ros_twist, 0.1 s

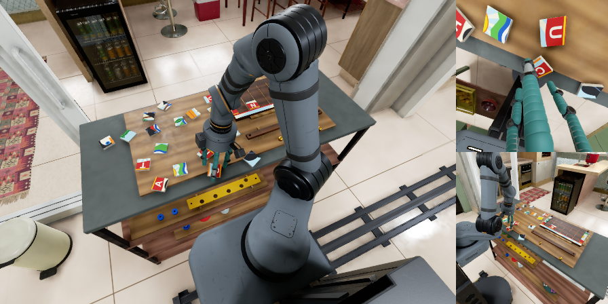R 376 35 61, -7 18 -98, 89 -43 -14, 71. Base. Camera 6 140 720, 52 -22 -82, -39 -92 0

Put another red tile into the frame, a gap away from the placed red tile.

twist: {linear: {x: 0.004, y: -0.003, z: -0.078}, angular: {x: 0.00, y: 0.00, z: 0.00}}
gripper: {position: 0.071}
cmd_vel: {linear: {x: 0.000, y: 0.000}, angular: {z: 0.00}}
